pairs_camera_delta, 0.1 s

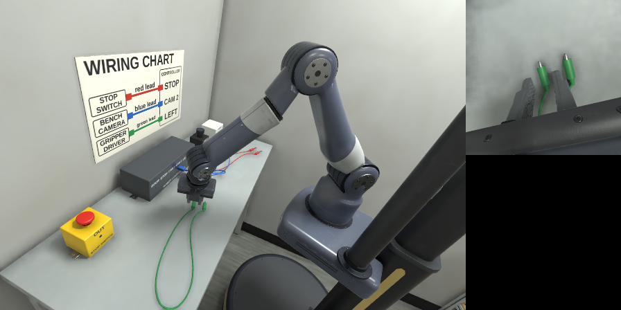R -132 155 730, -21 62 76, 97 20 11, 27. Base. Camera 576, 18 -83 -53

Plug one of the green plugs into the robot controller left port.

position x=-4 y=+11 z=+7 rotation rx=+2.0 ry=+1.6 rz=-1.8 | base forward=+0 left=+0 turn_left=+0.0
